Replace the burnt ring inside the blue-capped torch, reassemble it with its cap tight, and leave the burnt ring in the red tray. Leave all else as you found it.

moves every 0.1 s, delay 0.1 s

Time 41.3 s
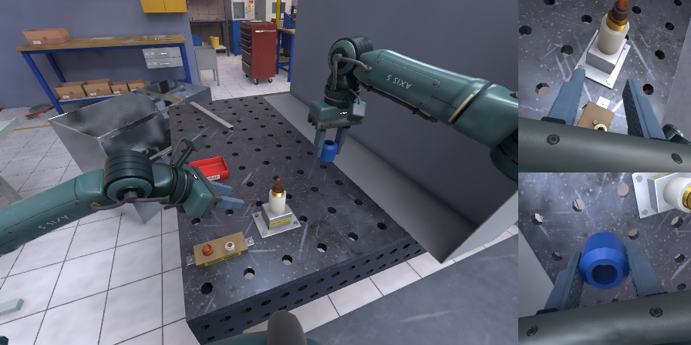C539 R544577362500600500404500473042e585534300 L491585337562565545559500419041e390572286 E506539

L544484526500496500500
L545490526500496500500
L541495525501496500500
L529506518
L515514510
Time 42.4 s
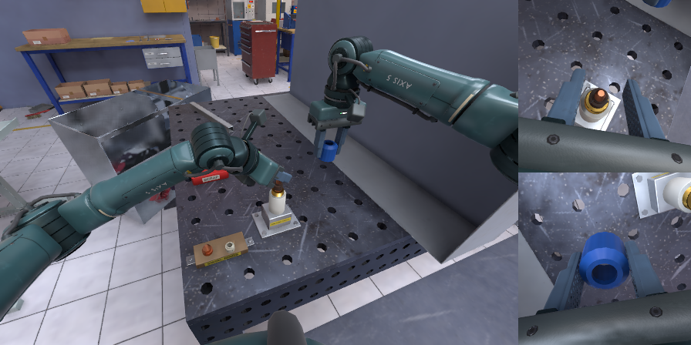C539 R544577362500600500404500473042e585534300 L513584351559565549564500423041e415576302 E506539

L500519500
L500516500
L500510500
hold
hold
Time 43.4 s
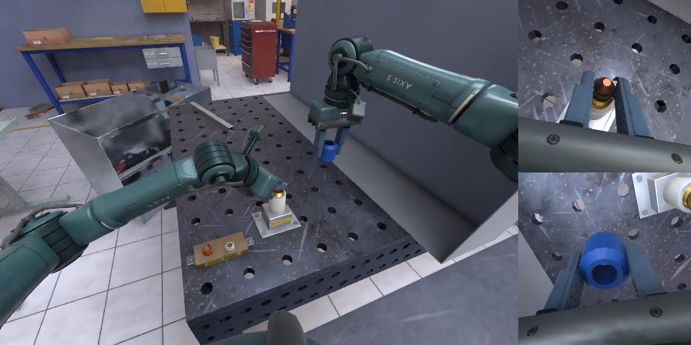C539 R544577362500600500404500473042e585534300 L513592351558565549564500423022e414579300 E506539

L500500500500500500495
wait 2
L500491500e500493504
L500482500e501489507
L500478500e502489507
L500478500e502489507
L495480505500498500500
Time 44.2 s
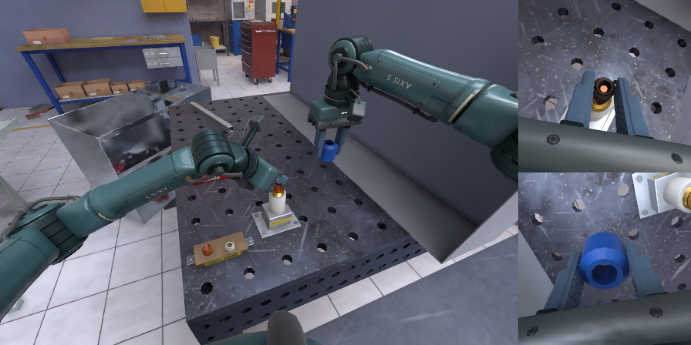C539 R544577362500600500404500473042e585534300 L513584351558565549564500423022e414575303 E506539

L489483512500497500500
L478491525500495500500
L468499535499493500500
L462503541499491500500
L461504541500491500500
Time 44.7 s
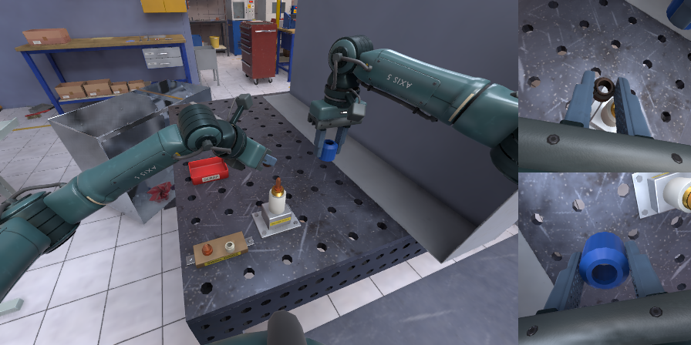C539 R544576362500600500404500473042e585534300 L504579360555565552570499428022e411571303 E506539

L462506541500491501500
L461509541500491501500
L463513540500491500500
L463518540500490500500
L464523538500490501500
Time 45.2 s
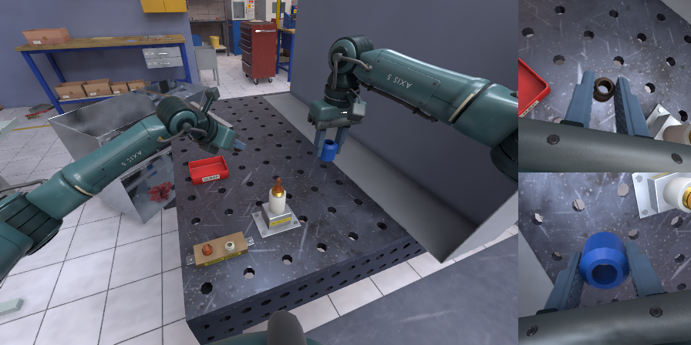C539 R544576362500600500404500473042e585534300 L481584384544566561581499442022e406570301 E506539

L465526536500491501500
L467529535500491500500
L468531534500491500500
L470532533500491501500
L472531530500491501500
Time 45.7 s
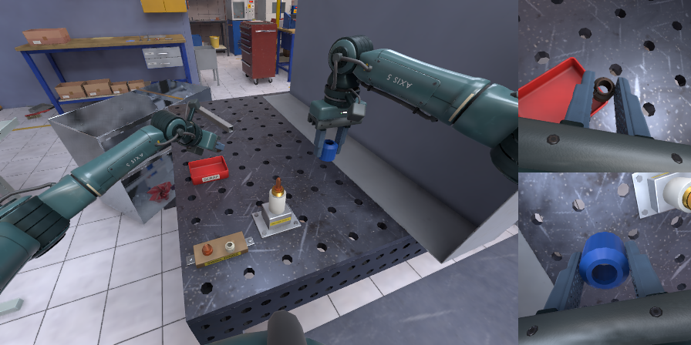C539 R544576362500600500404500473042e585534300 L465598402534567566589499455022e409572301 E506539

L481528520500494500500
L490523510
L497514504
hold
hold
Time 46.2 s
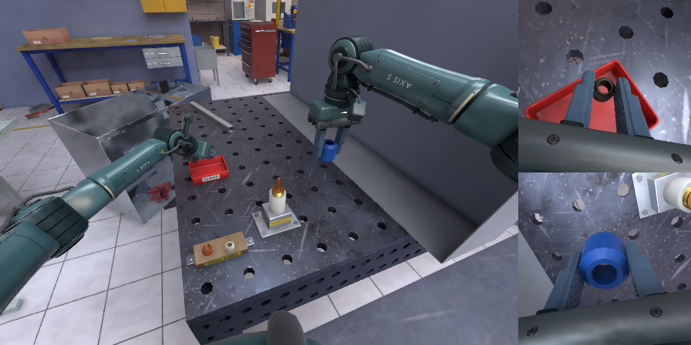C539 R544576362500600500404500473042e585534300 L456612411528567569593500463022e415574303 E506539

hold
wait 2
L499506496501500500500
L498513493503500499500
L498519494
L499520498
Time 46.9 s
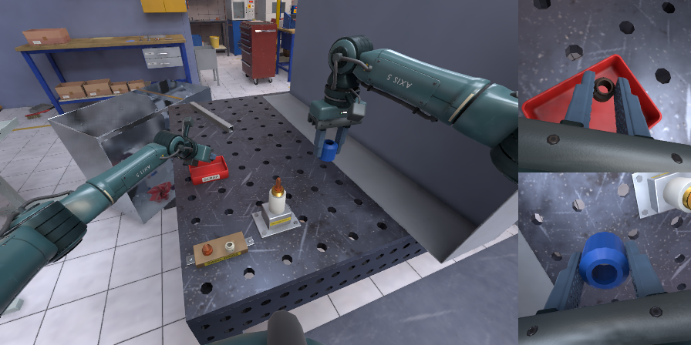C539 R544576362500600500404500473042e584534300 L455614409528566570593500463022e413576301 E506539

L500520500
L500519500
L500514500
L500509500501500500511
hold
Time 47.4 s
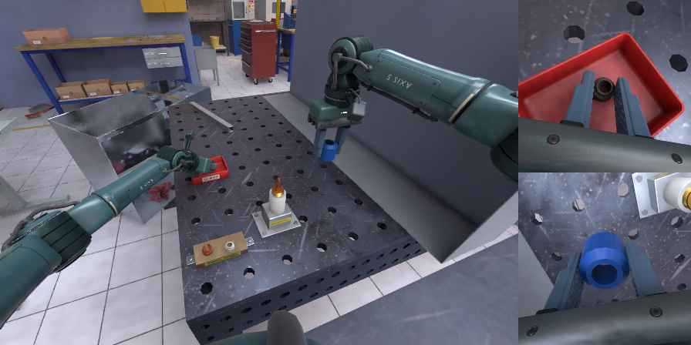C539 R544576362500600500404500473042e585534300 L455624409528565570593500463022e415580300 E506539

hold
hold
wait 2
L500489500
L500477499500500500508
L501469496
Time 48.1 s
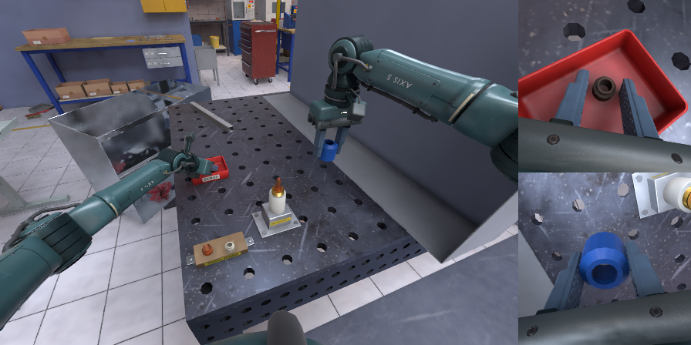C539 R544576362500600500404500473042e585534300 L455622409528565571593500463033e413579300 E506539

L503470490499501500500
L508477475499505500500
L515487458499509500500
L517494449499510500500
L518496447499511500500
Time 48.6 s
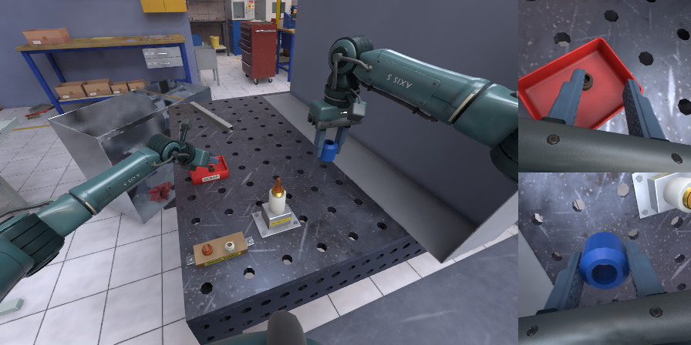C539 R544576362500600500404500473042e585534300 L458610398533565568590500457041e404577295 E506539

L519498446499511501500
L519498445499511500500
L519499445499511500500
L519500445499511500500e481494482
L518501446499511500500
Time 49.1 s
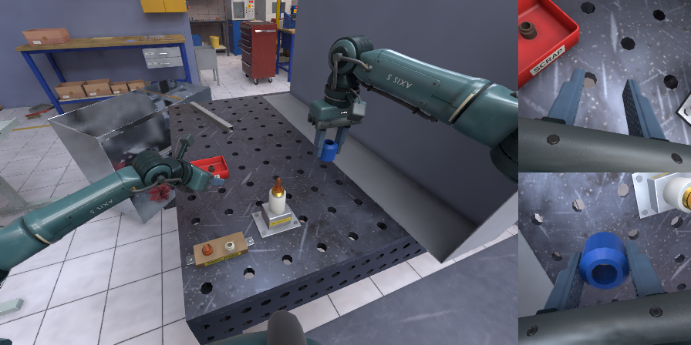C539 R544576362500600500404500473042e585534300 L469608367545566560579501439041e390577282 E506539

L518502446498511500500
L518503445498511501500
L518503446499511501500
L518503446499511500500
L516504450499510500500
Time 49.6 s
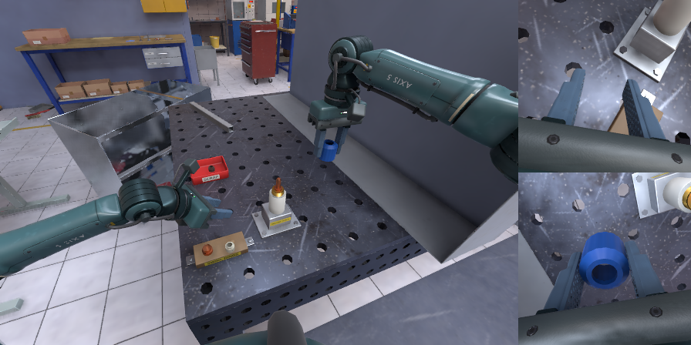C539 R544576362500600500404500473042e585534300 L479608338555568549566501425041e383576273 E506539

L512511465499508500500
L507516481
L503511493
L501504498
hold
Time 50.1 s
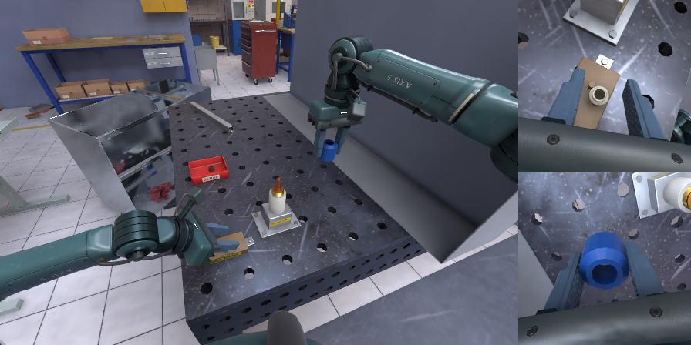C539 R544576362500600500404500473042e585534300 L483613325559568543559500419041e383578270 E506539

hold
L500500500
hold
L500504500500501500494
L500512500
L500517501
L499518501
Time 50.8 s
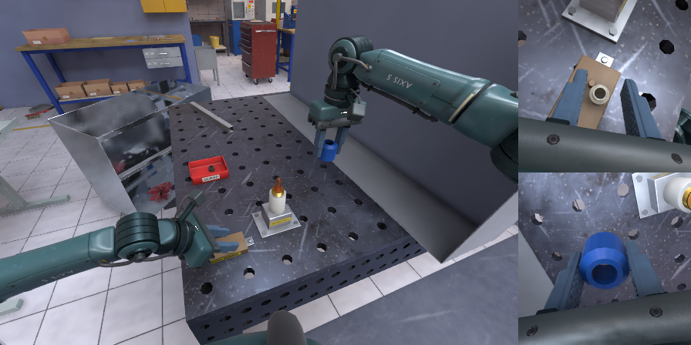C539 R544576362500600500404500473042e585534300 L483617325560568542558500418035e383579269 E506539

L499513500
hold
hold
hold
L501500500500500500484
hold
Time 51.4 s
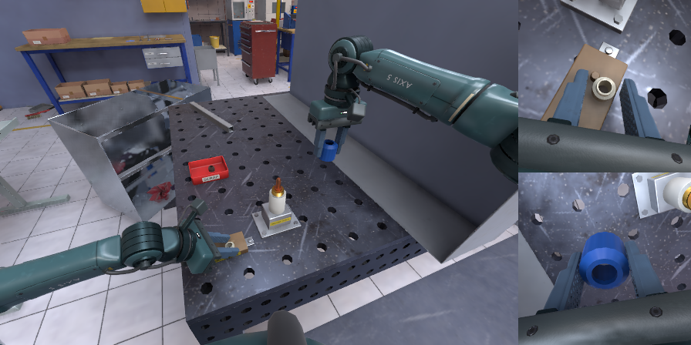C539 R544576362500600500404500473042e585534300 L483621325560568542558500419035e383580269 E506539

L500500500
Le499497502
hold
hold
L500500500500500500495
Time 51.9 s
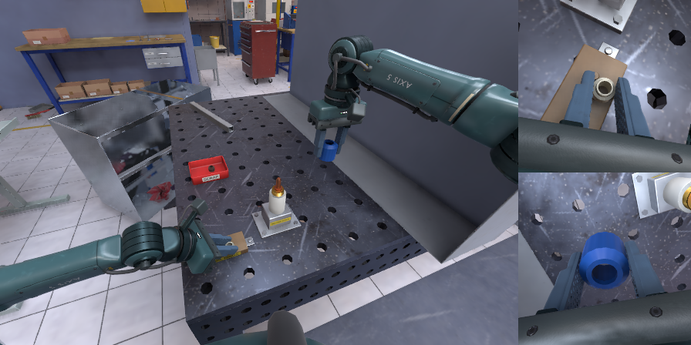C539 R544576362500600500404500473042e585534300 L483621325560568542558500418022e383579269 E506539

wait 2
L500491500
L500483500
L500478500
L501478501
L505474505500499500500
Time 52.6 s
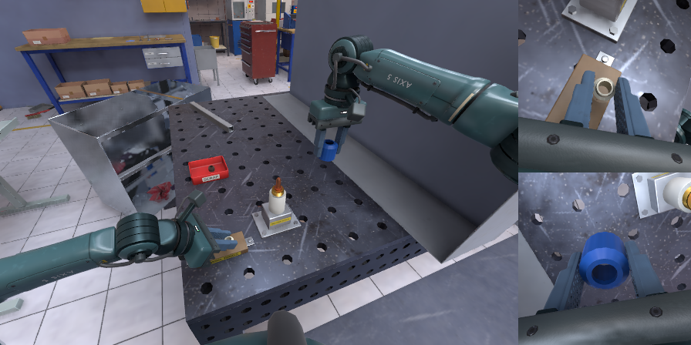C539 R544576362500600500404500473042e585534300 L483612325560568542558500419022e383577271 E506539

L510470508
L515463512501499499500
L519457516501498499500e520498530
L522455519501498499500e527495536
L525456521501498499500e530494538
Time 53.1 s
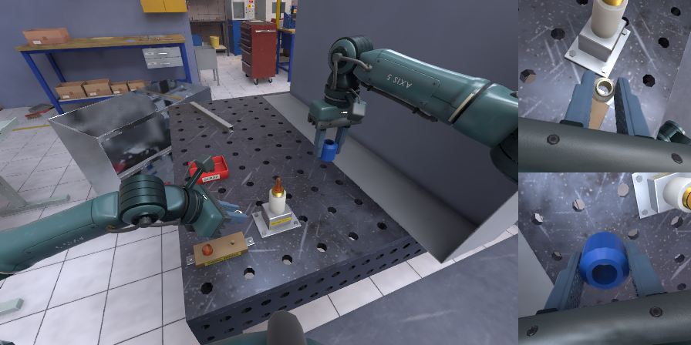C539 R544576362500600500404500473042e585534300 L492593332559567545560500420022e391576284 E506539

L529464524501497499500
L533472528501497499500
L537482531502498499500
L536491530502498499500
L527503522
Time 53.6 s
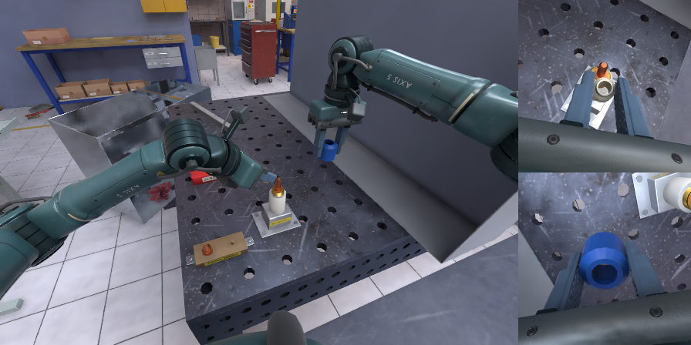C539 R544576362500600500404500473042e584534300 L510579347558565548564500423022e412574302 E506539

L514512513
L505511505
hold
hold
hold
L500505500498500502500
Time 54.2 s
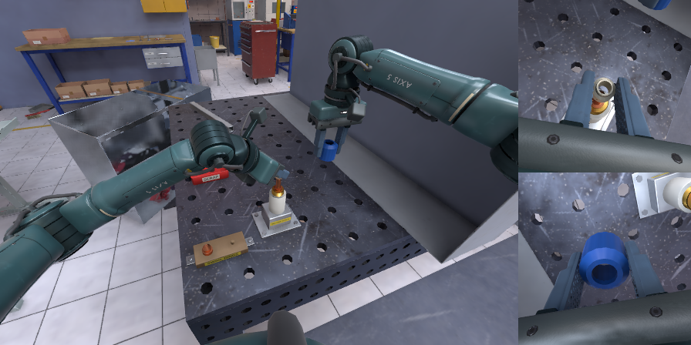C539 R544576362500600500404500473042e584534300 L513583351558565549564500423022e416576303 E506539

L500510500497500503500
L500512500498500502500
L500513500499500501500
L500513500
L500512500
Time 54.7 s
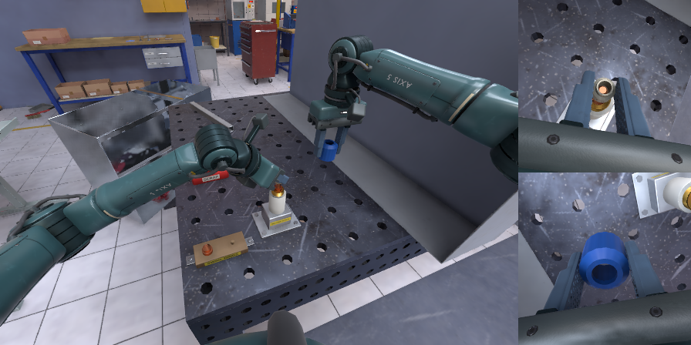C539 R544576362500600500404500473042e585534300 L513587351556568547564500423022e416577302 E506539

L500510500
L500508500
hold
hold
L500501500
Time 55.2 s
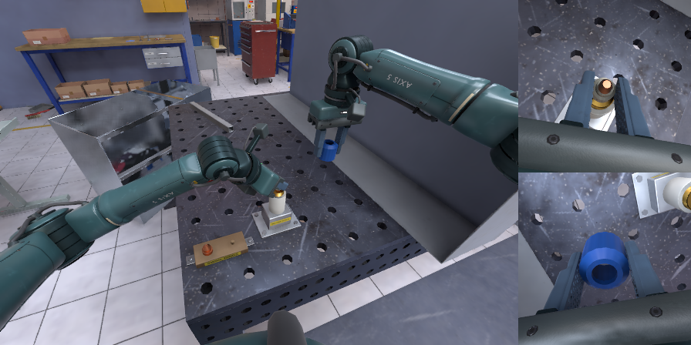C539 R544576362500600500404500473042e585534300 L514592351556568547564500423022e416579301 E506539

hold
L500501500500500500511
hold
hold
hold
L500497500
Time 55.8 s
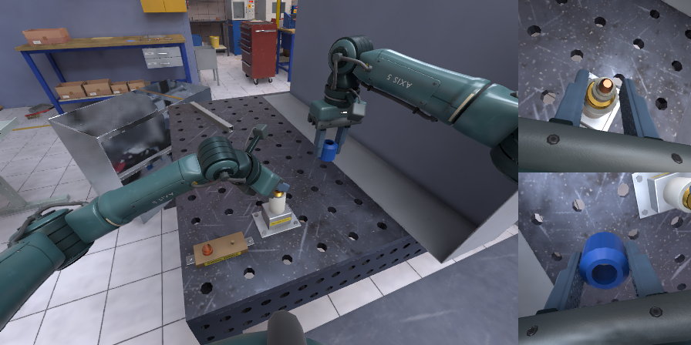C539 R544576362500600500404500473042e585534300 L513592351556568547564500423033e416579301 E506539

L500488500
L499477499500500500509
L495472497
L488473493
L474485484500502500500
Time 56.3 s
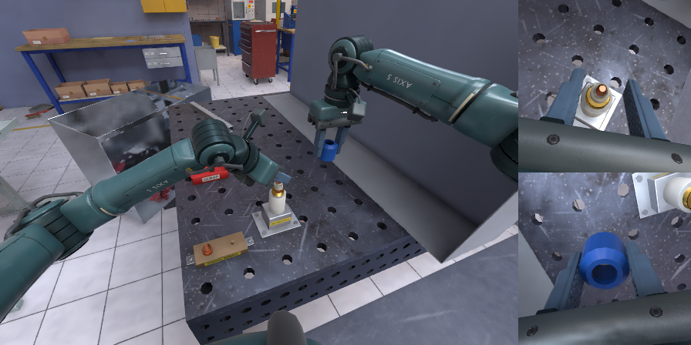C539 R544576362500600500404500473042e584534300 L511581349557568547564500423042e415574303 E506539

L460498476500503500500
L455508473499504500500
L455514472499504501500
L458522473500504500500
L461529475500504500500
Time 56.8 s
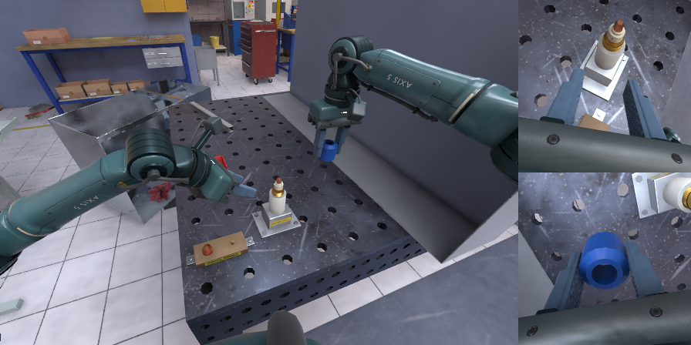C539 R544576362500600500404500473042e585534300 L491584337559568544560500420042e396573291 E506539

L465536478499504500500e461487454
L469540481499504500500e468483458
L471541482500503500500
L473539483500503500500
L482533489
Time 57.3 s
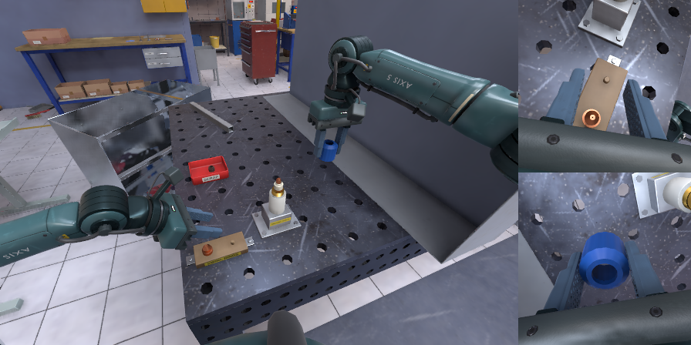C539 R544577362500600500404500473042e585534300 L472606324562568539553500415042e374565264 E506539

L492526495
L497515498
hold
L500500501
hold
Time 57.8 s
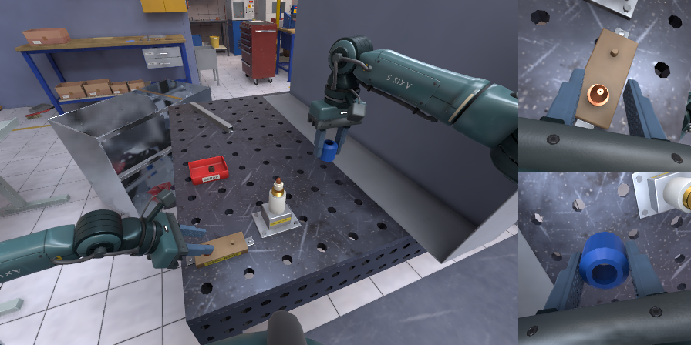C539 R544577362500600500404500473042e585534300 L469614323562568538553500415042e373565261 E506539

L500501500500501500495
L500508500
L500515501
L500518501
L500516500
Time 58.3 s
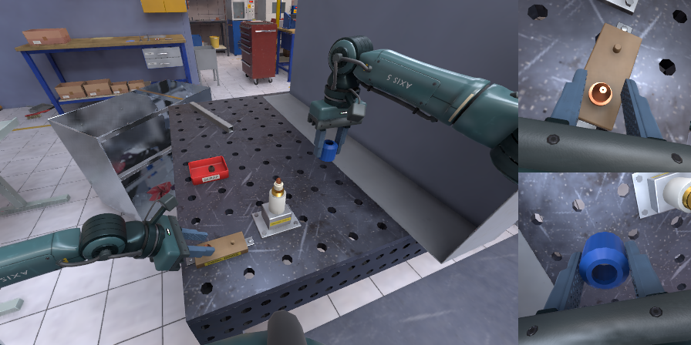C539 R544577362500600500404500473042e585534300 L469619323562568538552500415037e374567261 E506539

L500510500
hold
L500500500
L500500500500500500484
L500500500
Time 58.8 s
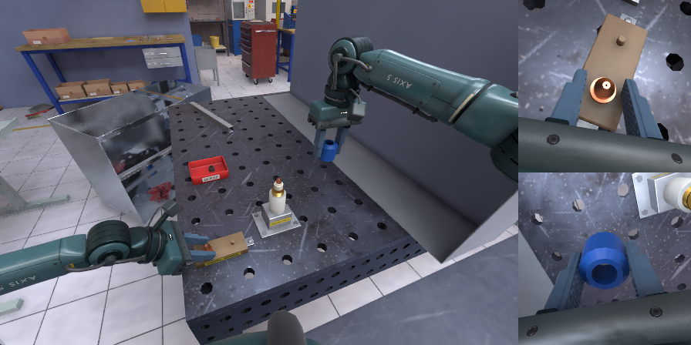C539 R544577362500600500404500473042e585534300 L470621323562568538552500415034e375569261 E506539

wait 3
L500500500500500500495
hold
hold
L500491500
L500483500
L501479500
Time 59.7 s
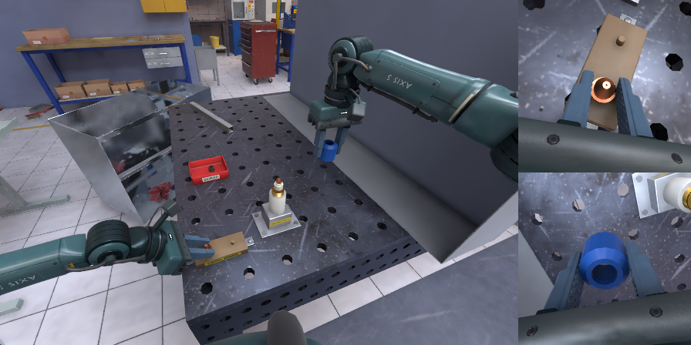C539 R544577362500600500404500473042e585534300 L470619323562568538552500415025e374567261 E506539

L502478501
L506475504500499500500
L512472507500498500500
L520467512501498500500
L525462516501497499500
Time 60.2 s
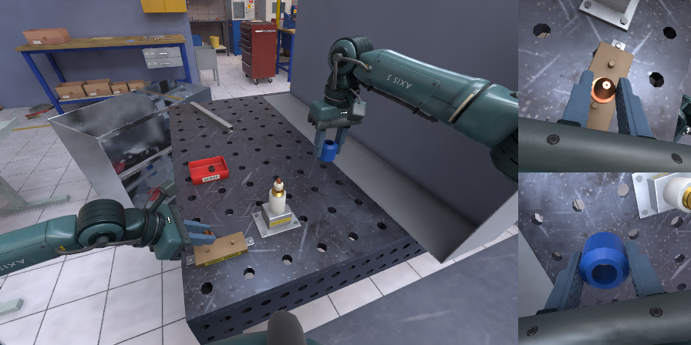C539 R544577362500600500404500473042e585534300 L473606326561569539554500416025e376568267 E506539

L528459518501496499500e523511536
L529460518501497499500
L532465520501497499500
L536470522501496499500
L540478525501496499500
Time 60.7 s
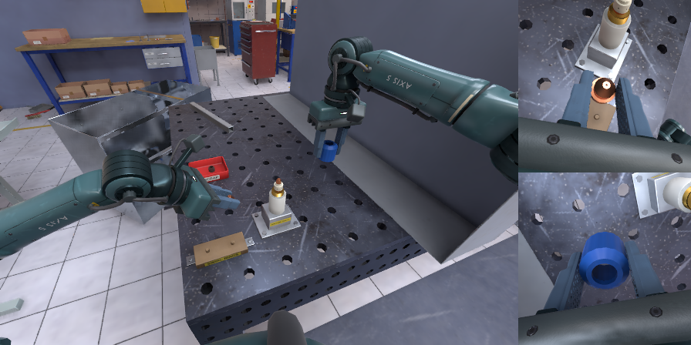C539 R544577362500600500404500473042e585534300 L489586336560567544559500419025e393574288 E506539

L542485526501496499500
L543491526501497499500
L540496524501497499500
L528506517501498499500
L515513509501499499500
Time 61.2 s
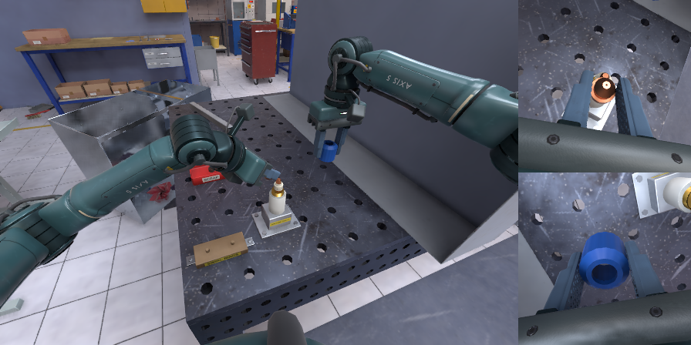C539 R544577362500600500404500473042e584534300 L511580349558566548564500423025e415576302 E506539

L505511504
hold
hold
hold
L500505500498500502500
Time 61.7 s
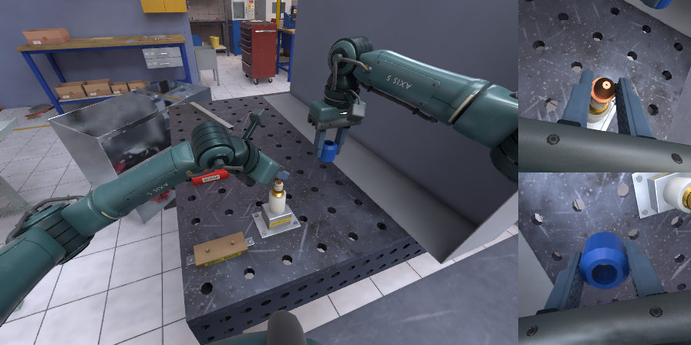C539 R544577362500600500404500473042e585534300 L513583351558565549564500423025e416577302 E506539

L500509500497500504500
L501511500497500503500
L500511500
L500510500
L499507500
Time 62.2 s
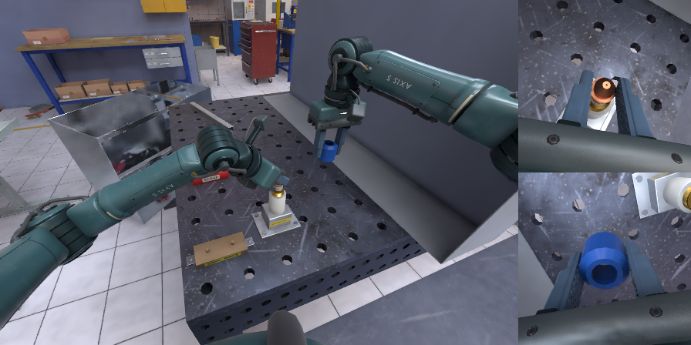C539 R544577362500600500404500473042e585534300 L514589351556569546564499423025e417578302 E506539

hold
L500501500
hold
hold
L500501500500500500512
hold
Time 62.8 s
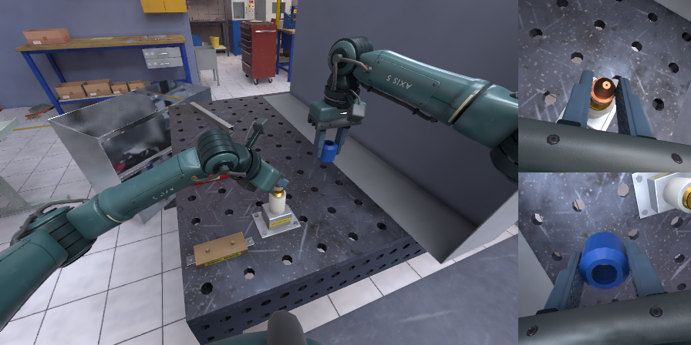C539 R544577362500600500404500473042e585534300 L513590351556568547564499423025e417579302 E506539

L500500500
hold
R497500499 L498496498500500500514
R489500496 L493489494
R480500492 L487483491501500500500
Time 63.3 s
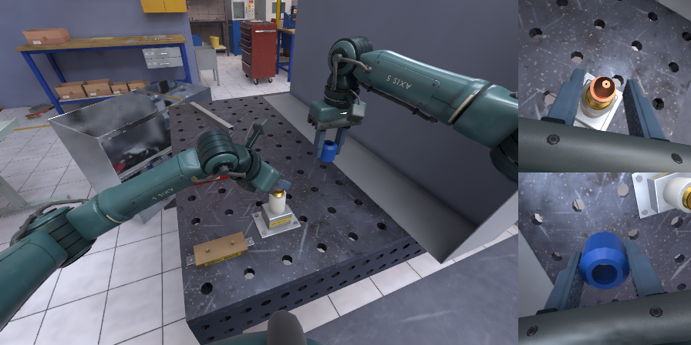C539 R543577361500600500404500473042e584534300 L513589350556569547564499423050e416578301 E506539

R470500488 L479481490
R463500485 L470483490501500499500
R459500484 L460487492
R459500484 L454491493500500499500
R461503485 L452493494501500499500
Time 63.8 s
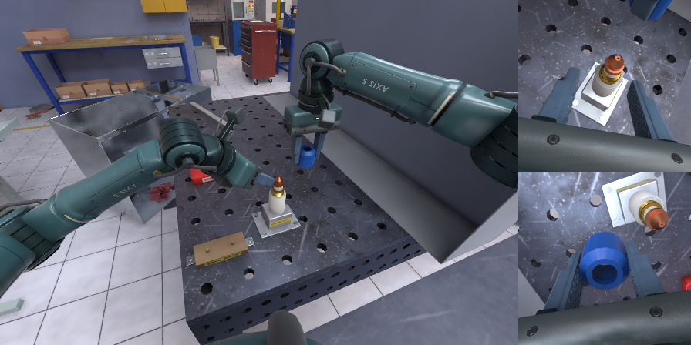C539 R525577354500600500404500473042e576534302 L497580345557567548564500423051e400573294 E506539

R469507488 L453493495501500498500
R481512492 L454493495
R492513497 L461494495
R499508499 L473496496500500500500
L483497498
